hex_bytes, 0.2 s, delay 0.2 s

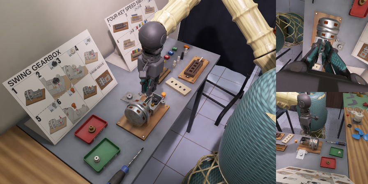R 44 589 593, -1 100 0, -77 0 64, 11. Camera 761, 0 72 70, 100 0 0

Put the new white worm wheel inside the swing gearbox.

7E3805851800800800FFF
